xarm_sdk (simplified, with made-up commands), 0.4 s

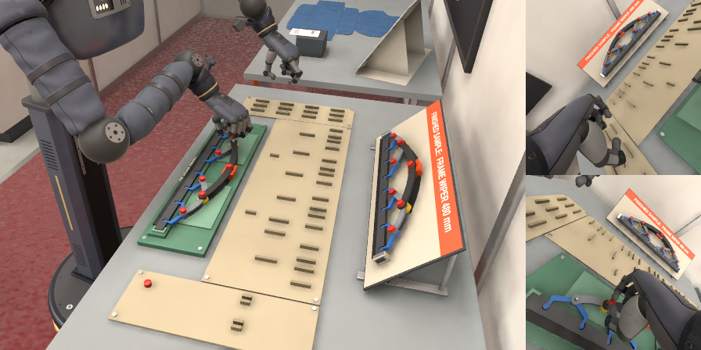R 362 113 40, 0 0 -100, 98 20 0, 2, tips 17 34 106, 19 57 108, 7 45 63, -10 42 56, -22 42 51. L 405 320 124, 0 0 -100, -100 9 0, 25, tips 16 -20 106, 16 -75 108, 7 -44 74, -10 -40 65, -21 -39 59. Camera 865 -791 658, -34 74 -58, 90 43 2
right.set_servo_cartesian([362.0, 112.6, 39.9, -179.7, -0.1, 101.5])
right.set_gripper_position(22)
right.move_thumb(17.3, 33.7, 106.4)
right.move_index(18.6, 57.4, 108.0)
right.move_middle(6.7, 44.9, 62.6)
right.move_ring(-9.7, 42.2, 56.3)
right.move_little(-21.8, 41.6, 50.8)
left.set_servo_cartesian([405.4, 320.1, 124.3, -179.8, 0.1, -95.4])
left.set_gripper_position(219)
left.move_thumb(16.2, -19.5, 106.5)
left.move_index(16.3, -74.6, 107.7)
left.move_middle(6.6, -43.8, 73.8)
left.move_ring(-9.8, -40.4, 65.5)
left.move_little(-21.5, -39.0, 59.2)

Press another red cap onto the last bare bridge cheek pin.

right.set_servo_cartesian([363.2, 111.7, 32.3, -178.5, 1.2, 101.5])
right.set_gripper_position(0)
right.move_thumb(18.0, 39.2, 103.7)
right.move_index(19.6, 51.9, 105.2)
right.move_ring(-9.8, 42.3, 56.1)
right.move_little(-21.4, 41.6, 50.7)
left.set_servo_cartesian([405.5, 319.8, 124.5, -179.8, 0.1, -95.4])
left.set_gripper_position(224)
left.move_thumb(17.0, -19.4, 106.3)
left.move_index(16.9, -74.1, 107.4)
left.move_middle(6.6, -43.8, 73.7)
left.move_ring(-9.9, -40.9, 65.1)
left.move_little(-21.0, -39.2, 58.7)
